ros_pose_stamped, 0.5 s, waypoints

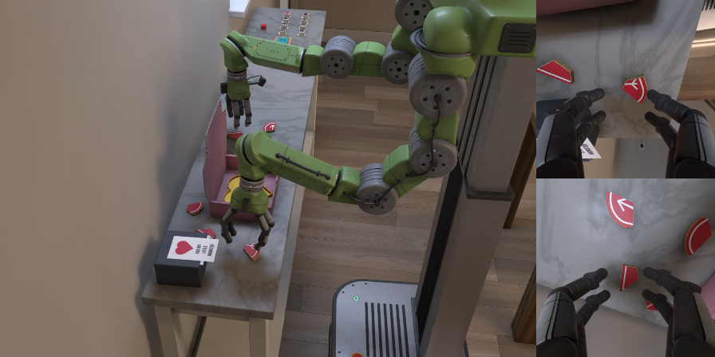R 574 -285 68, 0 0 -100, -39 92 0, 48, tips 18 -32 147, 18 32 146, -18 32 147, -18 -32 146. L 487 233 52, 9 23 -97, -98 17 -5, 58, tips 18 37 146, 18 -37 147, -18 -37 147, -18 37 147. Base. Camera 321 1313 1154, 8 -77 -64, -100 -10 0
right_pose: {position: {x: 0.5745, y: -0.2846, z: 0.0683}, orientation: {x: 0.197, y: -0.980, z: -0.002, w: 0.001}}
right_gripper: {position: 0.0482}
right_thumb: {thumb_x: 0.0184, thumb_y: -0.0323, thumb_z: 0.1465}
right_index: {index_x: 0.0184, index_y: 0.0318, index_z: 0.1465}
right_middle: {middle_x: -0.0184, middle_y: 0.0322, middle_z: 0.1466}
right_ring: {ring_x: -0.0184, ring_y: -0.0318, ring_z: 0.1465}
left_pose: {position: {x: 0.4874, y: 0.2326, z: 0.0523}, orientation: {x: -0.640, y: 0.759, z: 0.058, w: 0.107}}
left_gripper: {position: 0.0581}
left_thumb: {thumb_x: 0.0184, thumb_y: 0.0366, thumb_z: 0.1464}
left_index: {index_x: 0.0184, index_y: -0.0374, index_z: 0.1468}
left_middle: {middle_x: -0.0184, middle_y: -0.0374, middle_z: 0.1467}
left_ring: {ring_x: -0.0184, ring_y: 0.0375, ring_z: 0.1467}
base: {forward: 0.0000, left: 0.0000, turn_left: 0.000}

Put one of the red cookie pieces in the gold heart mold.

right_pose: {position: {x: 0.5738, y: -0.2849, z: 0.0675}, orientation: {x: 0.189, y: -0.982, z: -0.003, w: 0.000}}
right_gripper: {position: 0.0486}
right_thumb: {thumb_x: 0.0184, thumb_y: -0.0326, thumb_z: 0.1466}
right_index: {index_x: 0.0184, index_y: 0.0317, index_z: 0.1466}
right_middle: {middle_x: -0.0184, middle_y: 0.0326, middle_z: 0.1466}
right_ring: {ring_x: -0.0184, ring_y: -0.0317, ring_z: 0.1466}
left_pose: {position: {x: 0.4926, y: 0.2411, z: 0.0563}, orientation: {x: -0.551, y: 0.818, z: 0.090, w: 0.136}}
left_gripper: {position: 0.0580}
left_thumb: {thumb_x: 0.0184, thumb_y: 0.0368, thumb_z: 0.1464}
left_index: {index_x: 0.0184, index_y: -0.0374, index_z: 0.1467}
left_middle: {middle_x: -0.0184, middle_y: -0.0377, middle_z: 0.1470}
left_ring: {ring_x: -0.0184, ring_y: 0.0374, ring_z: 0.1467}
base: {forward: -0.0002, left: 0.0002, turn_left: 0.000}
